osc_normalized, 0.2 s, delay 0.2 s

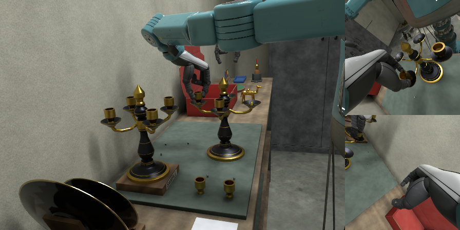R 471 -302 264, 0 0 -100, 95 32 0, 28, tips 15 17 124, 15 76 125, 6 44 74. L 514 -14 201, 0 0 -100, 69 72 -1, 10, tips 15 -29 124, 15 -65 125, 6 -45 63. Camera 288 810 408, 34 -89 -30, -94 -33 -8

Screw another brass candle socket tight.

[0.000, 0.000, 0.000, 0.000, 0.000, 0.000, 0.42, 0.000, 0.000, 0.000, 0.000, 0.000, 0.000, 0.000, 0.000, 0.000, 0.005, 0.004, 0.002, 0.007, -0.009, -0.004, 1.00, 0.000, 0.000, 0.000, 0.000, 0.000, 0.000, 0.000, 0.000, 0.000]
